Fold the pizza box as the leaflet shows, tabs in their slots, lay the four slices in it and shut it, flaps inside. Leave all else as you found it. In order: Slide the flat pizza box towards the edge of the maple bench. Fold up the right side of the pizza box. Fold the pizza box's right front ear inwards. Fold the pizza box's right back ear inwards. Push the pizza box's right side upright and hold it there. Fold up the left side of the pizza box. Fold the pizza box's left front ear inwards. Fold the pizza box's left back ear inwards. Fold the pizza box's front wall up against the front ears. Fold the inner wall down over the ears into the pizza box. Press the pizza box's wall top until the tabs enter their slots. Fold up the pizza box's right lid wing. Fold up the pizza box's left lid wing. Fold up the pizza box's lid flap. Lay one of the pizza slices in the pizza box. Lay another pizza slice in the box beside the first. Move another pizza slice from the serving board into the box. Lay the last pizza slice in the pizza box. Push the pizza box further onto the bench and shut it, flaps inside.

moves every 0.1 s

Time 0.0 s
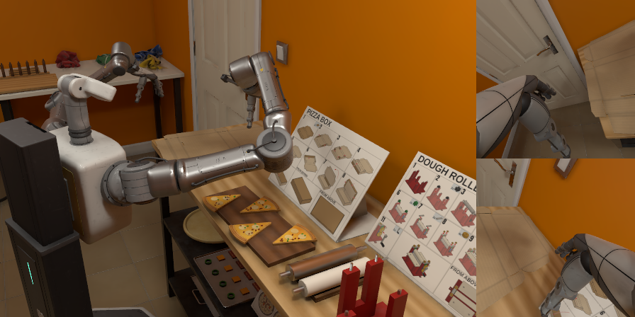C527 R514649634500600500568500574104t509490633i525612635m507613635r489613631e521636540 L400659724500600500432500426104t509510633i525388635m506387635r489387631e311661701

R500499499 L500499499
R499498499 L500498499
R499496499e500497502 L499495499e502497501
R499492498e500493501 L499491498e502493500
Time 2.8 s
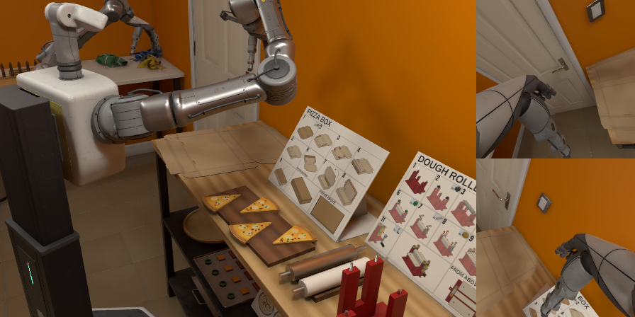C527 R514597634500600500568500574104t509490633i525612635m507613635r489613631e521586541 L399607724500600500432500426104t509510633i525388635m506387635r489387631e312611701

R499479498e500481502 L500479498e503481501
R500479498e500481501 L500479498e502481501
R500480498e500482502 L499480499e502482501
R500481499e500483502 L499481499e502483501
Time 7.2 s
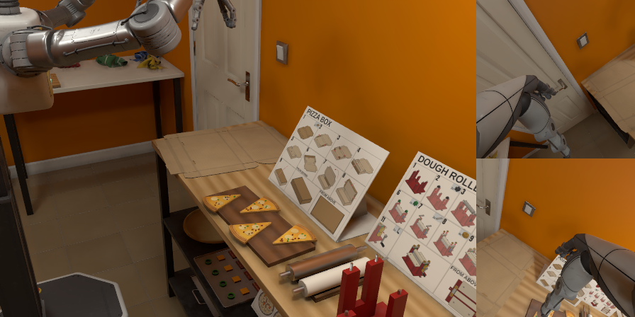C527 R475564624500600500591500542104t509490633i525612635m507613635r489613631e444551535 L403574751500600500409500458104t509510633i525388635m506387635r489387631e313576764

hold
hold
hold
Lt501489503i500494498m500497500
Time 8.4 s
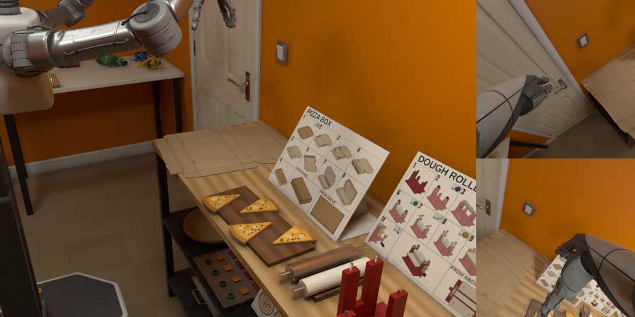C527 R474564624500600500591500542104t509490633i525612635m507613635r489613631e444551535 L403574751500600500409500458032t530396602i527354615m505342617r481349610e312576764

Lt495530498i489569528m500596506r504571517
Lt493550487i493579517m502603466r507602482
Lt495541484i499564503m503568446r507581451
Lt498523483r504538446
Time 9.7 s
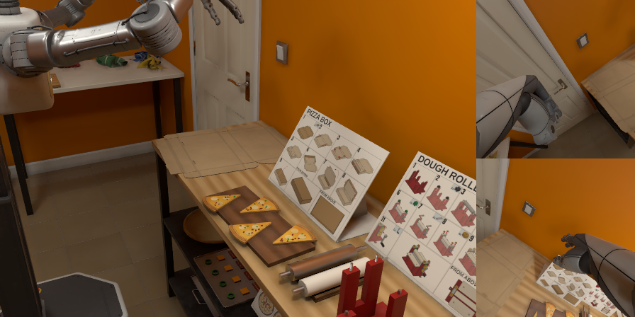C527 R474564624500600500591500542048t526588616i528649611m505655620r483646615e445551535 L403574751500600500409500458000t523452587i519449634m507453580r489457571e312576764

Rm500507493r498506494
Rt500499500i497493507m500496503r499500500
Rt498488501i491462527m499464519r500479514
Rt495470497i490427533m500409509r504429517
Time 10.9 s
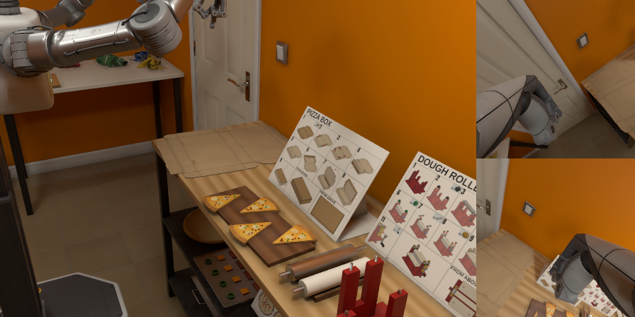C527 R474564624499600500591501542000t522548587i518553635m507547581r489543572e445551535 L403574751500600500409500458000t523452587i519449634m507453580r489457571e312576764

R493509510506500505500i500499500e502506502
R489514517510500509500e502508501
R484518523514501513500e502510500
R479522528517502517500e503516501
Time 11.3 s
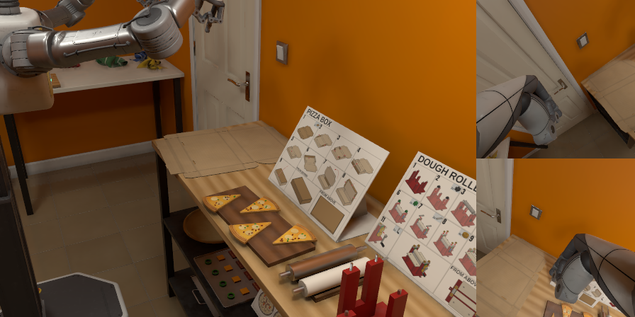C527 R470570632487598513591506542000t522548587i519551634m506547580r489543572e445554535 L403574751500600500409500458000t523452587i519449634m507453580r489457571e312576764

R475523532520504523500e504520502
R471522536523507529500e503522499
R468519537525510535500e503525500
R468514537526514541500e502528497
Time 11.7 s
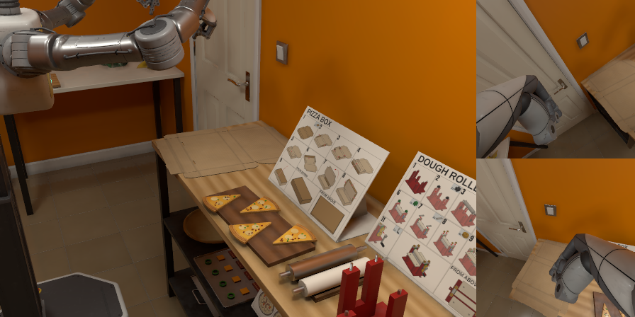C527 R457579648455579543587529539000t523548587i519551634m506547580r489543571e446562535 L403574751500600500409500458000t523452587i519449634m507453580r489457571e312576764

R472508536527518548500e501531496
R481504533526523555500e500535495 Le503500499
R495500529524527562500e499536495
R511496525523531567500e498535496
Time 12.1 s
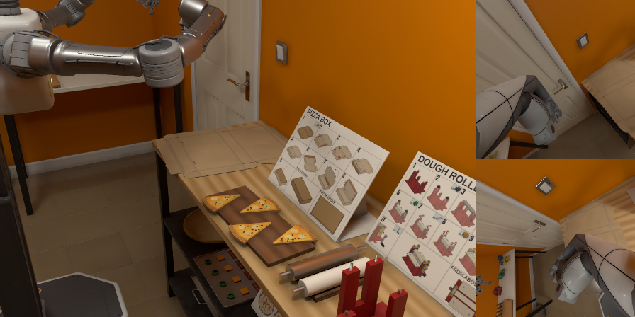C527 R448578664439513578558575533000t523548587i519550634m506547580r489543571e446574533 L403573751500600500409500458000t523452587i519449634m507453580r489457571e312575764

R527493520522534570500e498534499
R541486515522535571500e498530501
R550482510522534571500
R554484503523532571500
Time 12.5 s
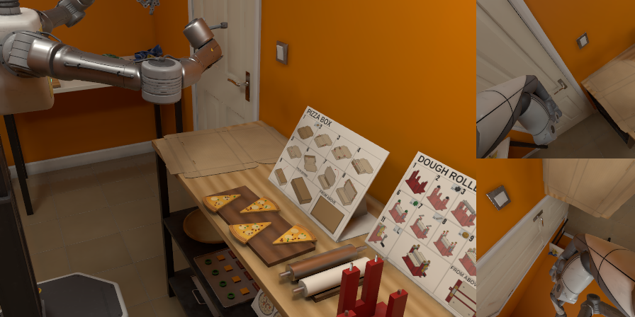C527 R466570672502453588488588547000t523548587i519550634m506547580r489543571e446584533 L403574751500600500409500458000t523452587i519449634m507453580r489457571e312576764

R556490496524531571500
R554503490525530570500
R551516485526529569500e501515512
R544530482526529567500e500516511
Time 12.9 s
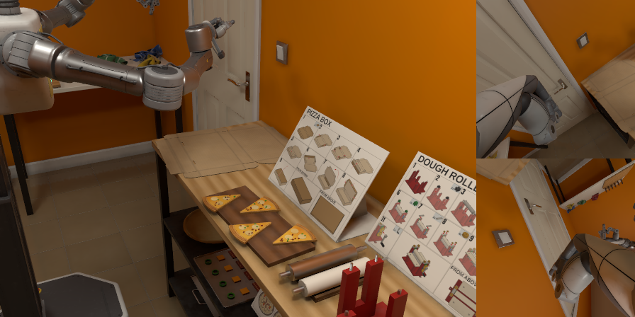C527 R492572669578472556451530582000t523548587i519550634m506547580r489543571e446590537 L403574751500600500409500458000t523452587i519449634m507453580r489457571e312576764

R536540480526529565500e500514511
R527548479526530561500e500513511
R518552478525531556500e500513511
R509554478523532551500e500512511
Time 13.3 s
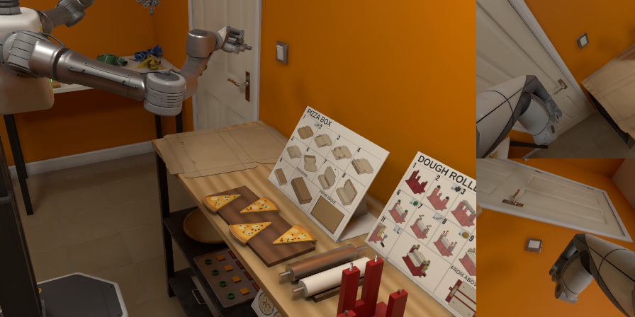C527 R506593660590538521492467594000t523548587i519550634m506547580r489543571e446595540 L403574751500600500409500458000t523452587i519449634m507453580r489457571e312576764

R501553478520532547500e500510511
R495550478517531541500e500509510
R490546480514530536500e500508510
R487541481512529531500e500507510
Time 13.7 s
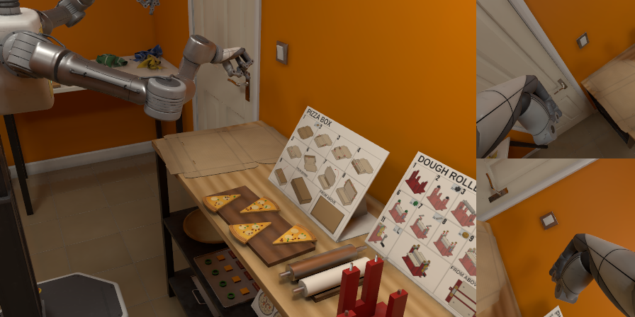C527 R503617651557582504554459574000t523548587i519550634m506547580r489543571e445599543 L403574751500600500409500458000t523452587i519449634m507453580r489457571e312576764

R486535482509527526500e500505509
R485530484506524521500e500505509
R486524486504520517500e500505507
R488518488503517513500e501502507
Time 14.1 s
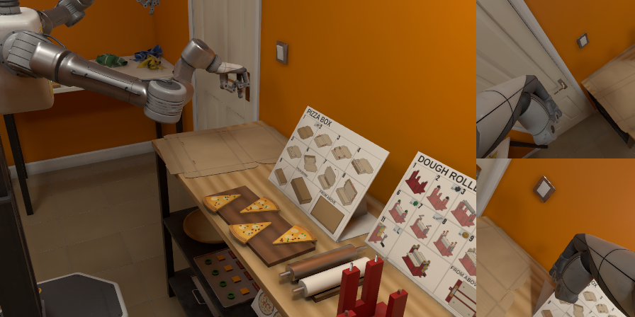C527 R497631644529596499585475546000t523548587i519550634m506547580r489543571e445601545 L403574751500600500409500458000t523452587i519449634m507453580r489457571e312576764

R491513490502513510500
R493507493501508506500
R496504496500504503500
hold
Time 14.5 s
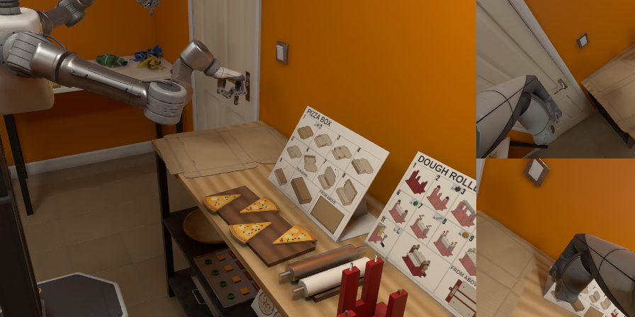C527 R494635641519598498592483534000t523548587i519550634m506547580r489543571e445602546 L403574751500600500409500458000t523452587i519449634m507453580r489457571e312576764

R499499499
hold
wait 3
R499498497
hold
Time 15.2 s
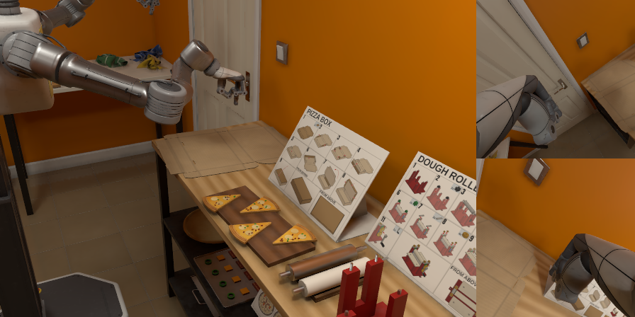C527 R494635641518598498593483534000t523548587i519550634m506547580r489543571e445602546 L403574751500600500409500458000t523452587i519449634m507453580r489457571e312576764

hold
hold
R508507500 L520508495501501499500e512497499
R516515501 L540518492502501498500e527502497
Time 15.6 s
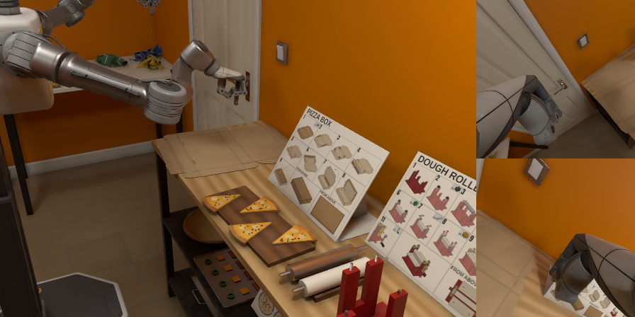C527 R495636641519598498593483534000t523548587i519550634m506547580r489543571e445602546 L406575751500600500409500458000t523452587i519449634m507453580r489457571e313575763

R522519502e500505509 L551524491503502498500
R523519502e500502510 L553525491503502497500
R521517502 L551524490503502496500
R517520501 L548525490503502496500
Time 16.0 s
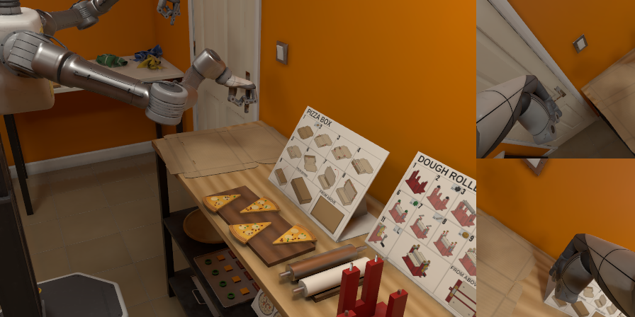C527 R504644643518598497593484534000t523548587i519550634m506547580r489543571e445604549 L428585748502600504408504461000t523452587i519449634m507453580r489457571e329580761

R517519501 L548523490504502496500
R516520501 L549523490504501496500e542524481
R515523501 L550524490503501497500e543523478
R513525501500501500500 L551525490503502497500e540520477
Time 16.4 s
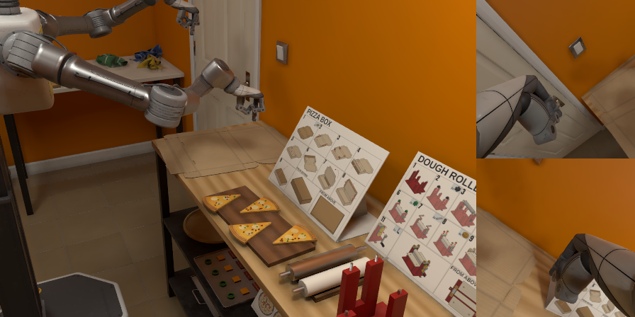C527 R511653644518598497593484534000t523548587i519550634m506547580r489543571e444608553 L448595745506600507407508463000t523452587i519449634m507453580r489457571e345588754

R510526501 L550524491504502496500e537514477
R508526501 L549525491504502496500
R505526500 L546528491503501496500
R504527500 L543532491503501496500
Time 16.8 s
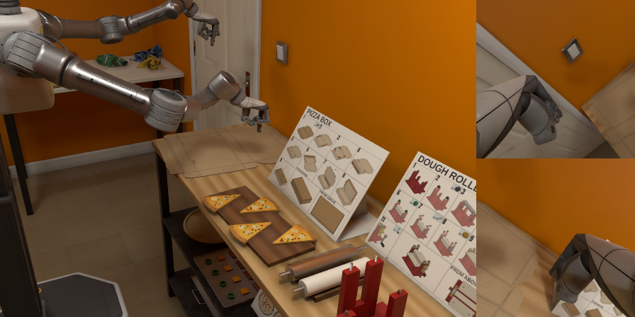C527 R516664645517598497593485533000t523548587i519550634m506547580r489543571e442613557 L469606743509599511407513466000t523452587i519449634m507453580r489457571e359593745

R503527500 L534540493503501497500
R501528500 L525548496
R500527501 L514554499501500498500
R501527501e494511512 L506556499
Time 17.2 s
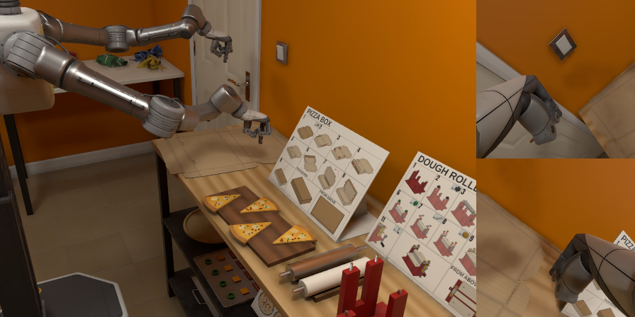C527 R517676645517598497593485533000t523548587i519550634m506547580r489543571e439619561 L481625741511599513407515467000t523452587i519449634m507453580r489457571e366601737

R501527500e494511513 L501557500
R501527500e492512514 L501557500
R500526500e492512516 L501557500
R501524500e493511516 L501556500
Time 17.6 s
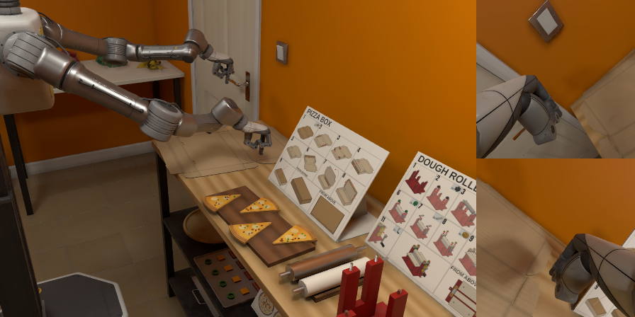C527 R518688646518598497593484533000t523548587i519550634m506547580r489543571e437623565 L483649742512598513407516467000t523452587i519449634m507453580r489457571e364613733

R500517500e494508513 L501556500
R499509499e496505509 L501556500
R499504499e498502507 L501556500
R499504499e498502508 L500557499
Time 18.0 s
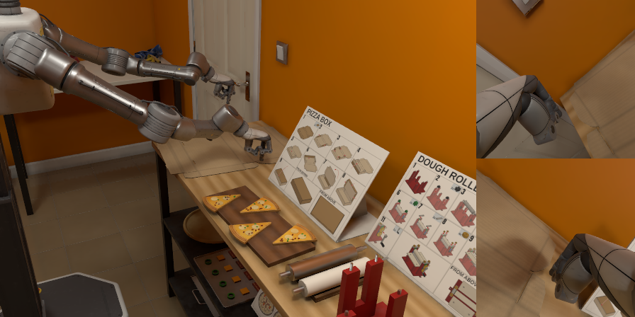C527 R518694645518598497593484533000t523548587i519550634m506547580r489543571e435626567 L484673742512598513407515467000t523452587i519449634m507453580r489457571e365622726

R499503500 L500553499
R499504500 L500549500
R499504500 L499534500
R499504499 L499518499
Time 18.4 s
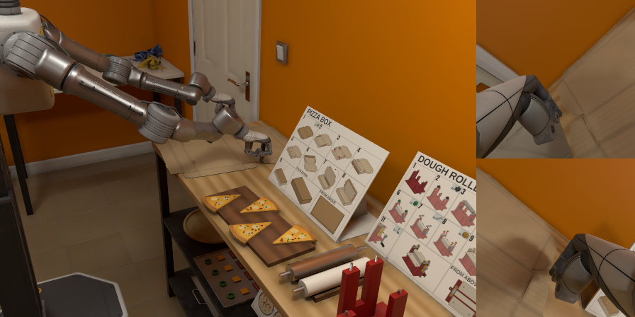C527 R519696646518598497593484533000t523548587i519550634m506547580r489543571e435626569 L484693742512598513407516467000t523452587i519449634m507453580r489457571e368628716

R499503499 L499510499
R498504499 L498508500
R498504500 L498508499
R498504500 L498508499
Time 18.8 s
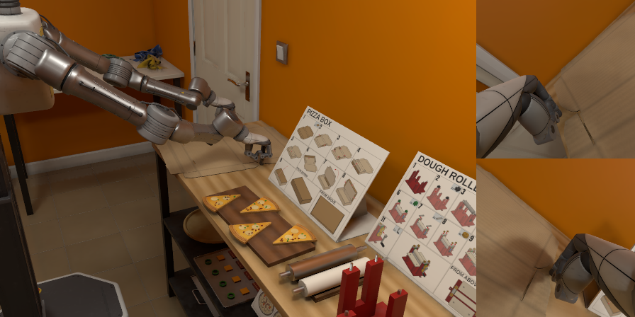C527 R518698646518598497593484533000t523548587i519550634m506547580r489543571e434627569 L485697742512598513407516467000t523452587i519449634m507453580r489457571e370629713

R499502500 L498505499
hold
Ri500502501
hold
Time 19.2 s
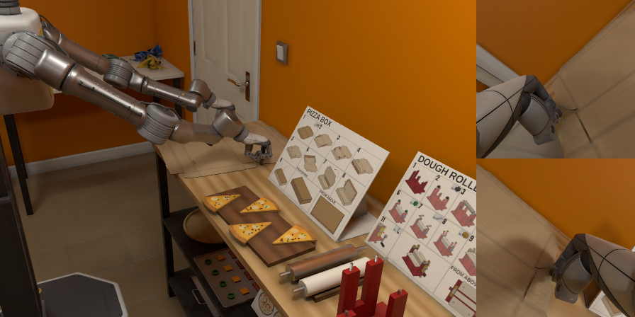C527 R519698646518598497593484533000t523548587i519550634m506547580r489543571e434628570 L484699742513598514407516467000t523452587i519449634m507453580r489457571e371629711

Ri500503501
hold
Ri499503501
L497499498i500498501
hold
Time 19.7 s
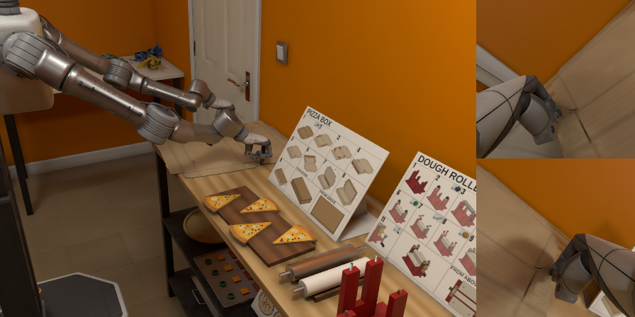C527 R519698646518598497593484533000t523548587i519550634m506547580r489543571e434628570 L484699742512598514407516467000t523452587i519448635m507453580r489457571e370629711

hold
Ri499504501
hold
R497501500 L497499497
R493500501i499505502 L495498493i500501500
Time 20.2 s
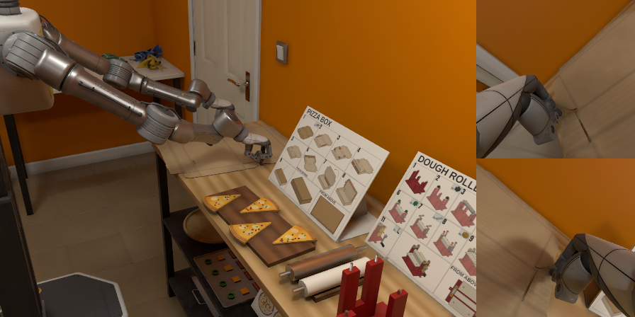C527 R518698646518598497593484533000t523548587i519551634m506547580r489543571e434628570 L484698742512598514407516467000t523452587i519447635m507453580r489457571e370630712

R487499500500499500500i499505502 L489498489
R481499496500498500500 L479498488500499500500e479511515
R477500492500497500500 L473498488500498500500e474513517
R476500490500497500500i500498500 L470499487500497500500e474514513
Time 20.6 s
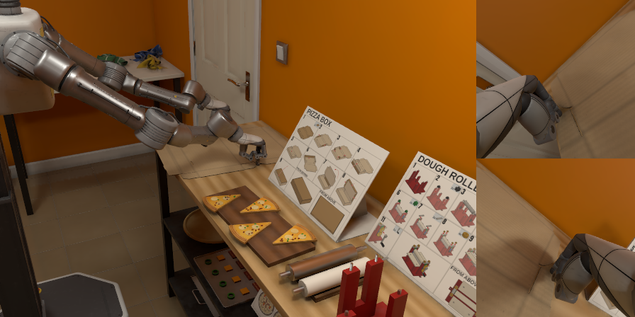C527 R512698645519598498592483535000t523548587i518555635m506547580r489543571e433629563 L477698737512598514407517466000t523452587i519449634m507453580r489457571e360635718

R476500490500497500500i500499500 L471499487
R478500489500497500500i500498499 L471499488500498500500
R478500489500497501500e498501481 L472500488500497500500
R477500490500497501500e498500482 L472500488499497500500
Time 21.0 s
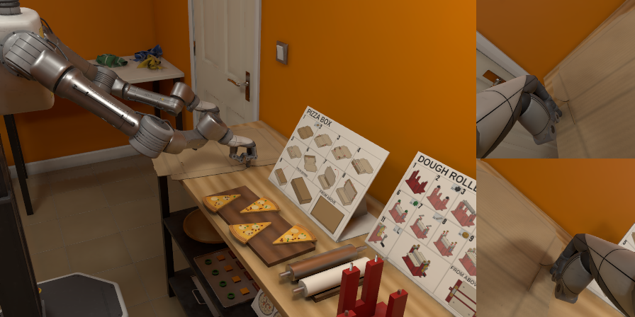C527 R503698641519598499590483539000t523548587i518554635m506547580r489543571e432631553 L466698732512598515409517462000t523452587i519449634m507453580r489457571e348641722

R477500490500497501500i501496499e497501483 L472500488499498501500
R477500490500497500500e496502484 L471500488500498501500
R480500491i501495499 L472500489500497501500
R486500493500499501500i500498499 L475500489
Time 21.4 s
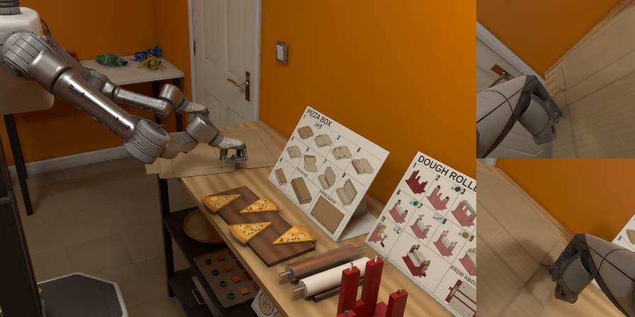C527 R494698637519598500589483542000t523548587i519551634m506547580r489543571e430632545 L454698727512598515410517459000t523452587i519449634m507453580r489457571e338645724

R490500496500499501500 L480500491500499500500
R492499497 L486500494500499500500
R493499497 L490500496
R494500496 L492500496
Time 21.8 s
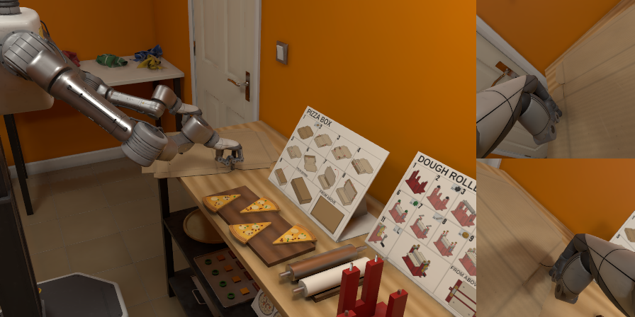C527 R491698635518598500589483543000t522547587i519549634m506547580r489543571e429632542 L448698724511598515411517458000t523452587i519449634m507453580r489457571e333648724

R492491498501501500500 L494490494500501500500
R490476501504504501500i499502501 L498472491499502499500e503492509
R484471499507507502500 L498467480498503497500e501494508
R475480492510510504500i500502501 L491480465496505495500
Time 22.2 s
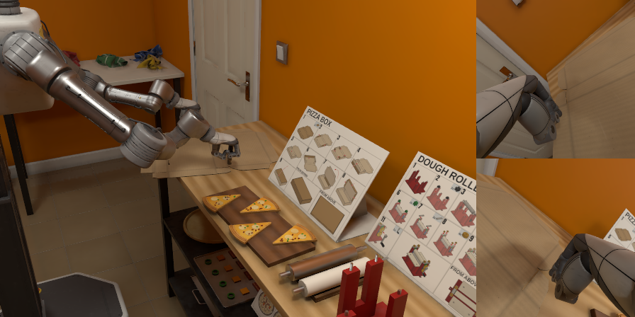C527 R487691635517598504591483537000t522547587i519550634m506547580r489543571e428632539 L447689719514598513410518460000t523452587i519449634m507453580r489457571e331646727

R469491486512512504500i500502501e483512478 L485495453495506494500
R467495483513512504500e479514477 L483500448495507494500
R466497482513512504500e476516478 L483502448495507493500
R466498483513513504500e474517479 L483503449495507493500
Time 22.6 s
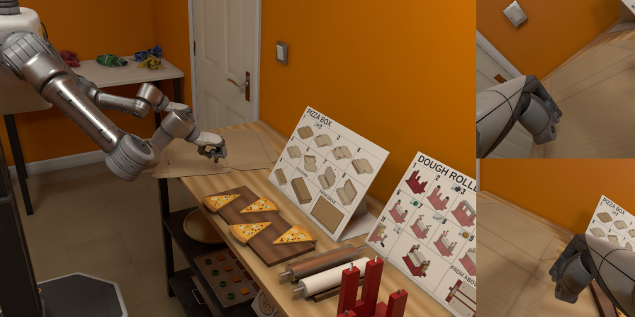C527 R474688629513597519597483518000t523548587i519551634m506547580r489543571e420637528 L441688699524597505409524467000t523452587i519449634m507453580r489457571e324653721

R466498484513513504500 L483504450495507493500
R466498484513512504500 L483503450495507493500
R466499484513512504500 L483503449495507493500e485515479
R466499484513513504500 L483503449495507493500e485514479
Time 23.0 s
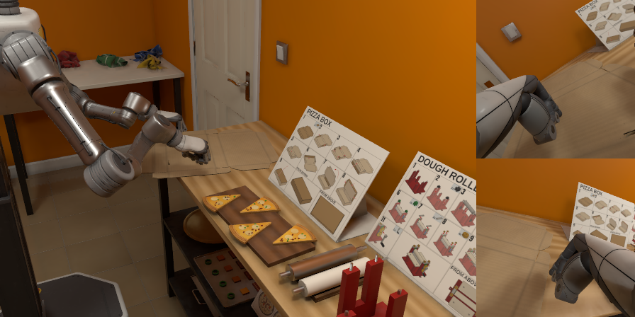C527 R460687623512593535599488498000t523548587i519551634m506547580r489543571e407644519 L435690677533594496409531474000t523452587i519449634m507453580r489457571e317660713

R466499484513513504500 L487502461496505495500
R466498484513512504500e464514484 L492501480497503497500
R469503481512512504500e463510481
R473511475511511504500e459506478
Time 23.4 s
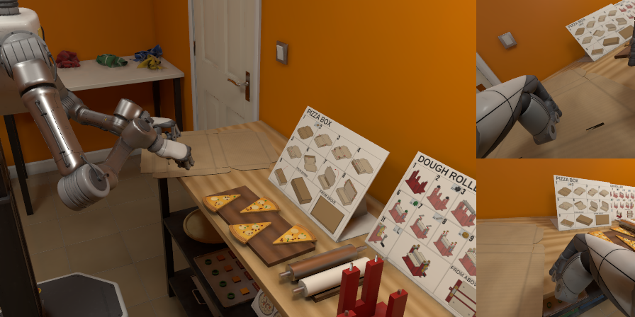C527 R447686616514586549598496479000t523548587i519551634m506547580r489543571e392650511 L432690666538592491409535477000t523452587i519449634m507453580r489457571e313663708

R484521470509509503500e462501475
R499530466e475494476
R507527472e488493483
R506514486501500500500e495495492
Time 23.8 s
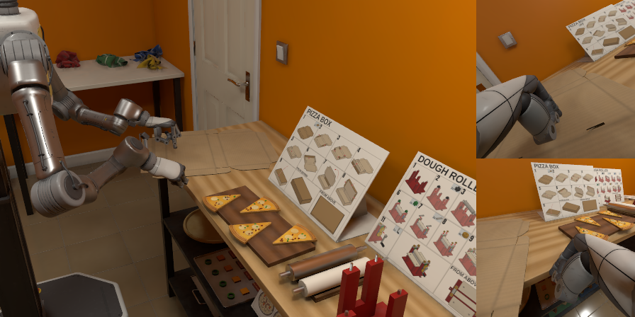C527 R445697603516582555596501471000t523548587i519551634m506547580r489543571e380649502 L432690666538592491409535477000t523452587i519449634m507453580r489457571e313663708

R501503497e499499499
L499499501
hold
hold
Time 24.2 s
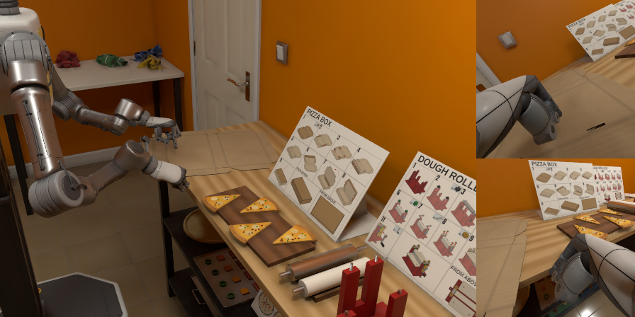C527 R445698603516582556596501471000t523548587i519551634m506547580r489543571e380648501 L432690667538592490409535477000t523452587i519449634m507453580r489457571e313663708

hold
R499499502 L499499501
hold
hold
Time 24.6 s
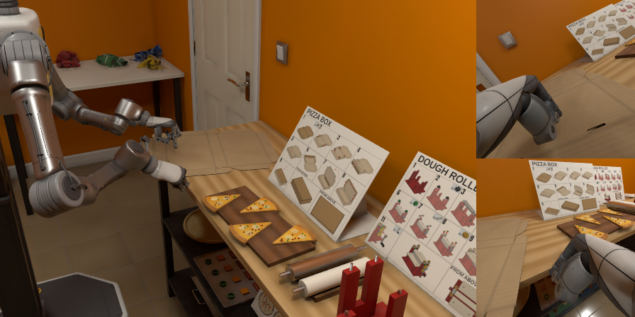C527 R445698603516582556596501471000t523548587i519551634m506547580r489543571e380649501 L432690667538592490409535477000t523452587i519449634m507453580r489457571e313663708

hold
R512496510493497499500 L511499519502500502500
R525493519487494498500 L523499538504500504500
R533492525485492497500e549494528 L530499549504500505500e529477531
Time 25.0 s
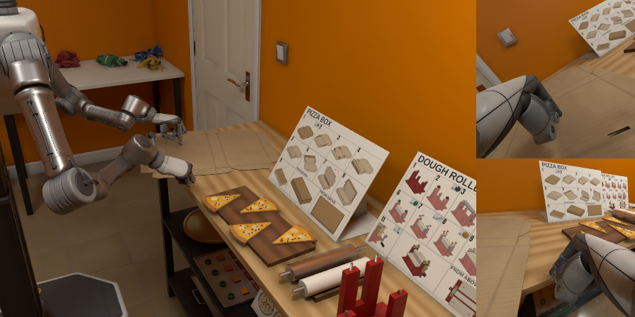C527 R452696608515587547597496476000t523548587i519551634m506547580r489543571e387649506 L438690677534594494408532478000t523452587i519449634m507453580r489457571e318660712

R533493525485491498500 L530499549504500505500
R531491523484491498500 L528496548504500505500
R529490522484491497500 L526496546505501505500
R530490522485492497500e540488533 L526496547505501505500
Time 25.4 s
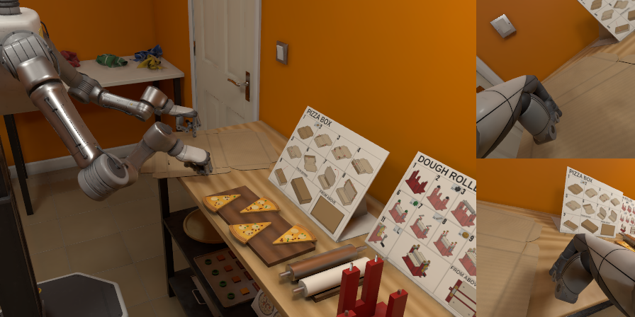C527 R465694617514595528599488491000t523548587i519551634m506547580r489543571e405645518 L450690697527596500405526481000t523452587i519449634m507453580r489457571e328650724

R531491523485492498500e539486535 L528497547505500504500
R532492524485492498500e536486536 L529497548505500504500
R532493524485491497500e532486537 L528498546505500505500
R531493523485491497500e529485537 L528497546505500505500
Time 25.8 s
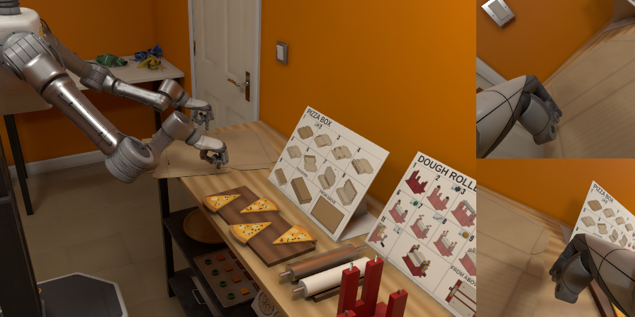C527 R479692626515598509599484506000t523548587i519551634m506547580r489543571e420640533 L462690717520598506404520483000t523452587i519449634m507453580r489457571e340639730

R531495522486492497500e526485538 L528499545505500504500
R530506519488494498500e519490537 L528506541504500503500
R527516515491495498500e512495534 L528515533503500503500
R517516508 L519517519
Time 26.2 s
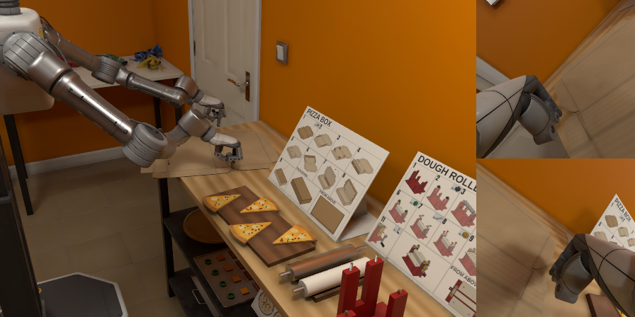C527 R492695634517598494597484517000t523548587i519551634m506547580r489543571e428635547 L474694734514598510403516484000t523452587i519449634m507453580r489457571e354630729

R507511502499499499500 L509515506
R500509498 L501512499
R497507499 L498509498
R498505500 L498506498
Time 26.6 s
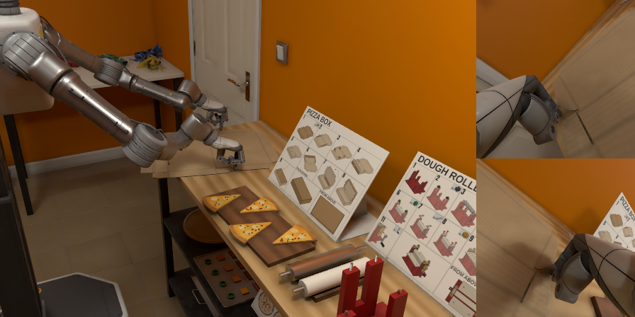C527 R493698634518598494597483517000t523548587i519551634m506547580r489543571e427636550 L475699735515598511403516484000t523452587i519449634m507453580r489457571e357631725

hold
hold
R497503501 L496502495
R495502502i499501500 L491501491500499500500
